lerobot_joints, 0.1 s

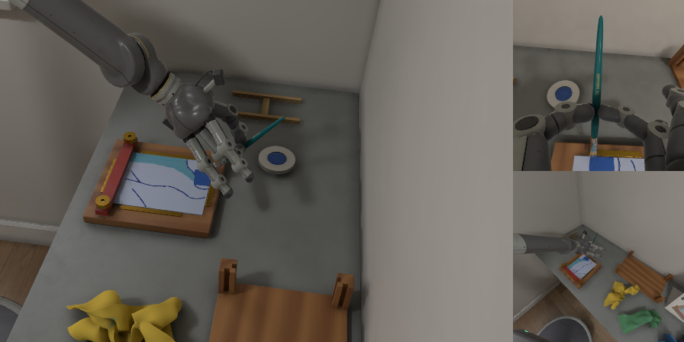R joints -52 41 -56 110 45 2 84, 761 -20 108, 71 -34 -62, -41 -91 3, 4, tips 0 -18 158, 30 100 174, 0 10 160, -30 100 174. Torso joints 630. Base. Camera 474 -864 905, 26 67 -69, 95 -30 6
{"j1.pos": -51.6, "j2.pos": 41.1, "j3.pos": -55.9, "j4.pos": 109.5, "j5.pos": 45.4, "j6.pos": 1.9, "j7.pos": 84.1, "grip.pos": 3, "thumb_x.pos": 0.0, "thumb_y.pos": -18.0, "thumb_z.pos": 158.2, "index_x.pos": 30.3, "index_y.pos": 100.0, "index_z.pos": 173.6, "middle_x.pos": 0.0, "middle_y.pos": 9.6, "middle_z.pos": 160.2, "ring_x.pos": -30.3, "ring_y.pos": 100.3, "ring_z.pos": 173.7, "t1.pos": 629.6, "forward.pos": 0.0, "left.pos": 0.0, "turn_left.pos": 0.0}

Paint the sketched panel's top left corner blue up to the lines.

{"j1.pos": -52.0, "j2.pos": 42.0, "j3.pos": -57.1, "j4.pos": 108.2, "j5.pos": 45.2, "j6.pos": 3.6, "j7.pos": 84.0, "grip.pos": 0, "thumb_x.pos": 0.0, "thumb_y.pos": -15.0, "thumb_z.pos": 156.1, "index_x.pos": 30.3, "index_y.pos": 99.7, "index_z.pos": 173.8, "middle_x.pos": 0.0, "middle_y.pos": 4.7, "middle_z.pos": 157.6, "ring_x.pos": -30.3, "ring_y.pos": 100.2, "ring_z.pos": 173.8, "t1.pos": 629.6, "forward.pos": -0.1, "left.pos": 0.0, "turn_left.pos": 0.0}
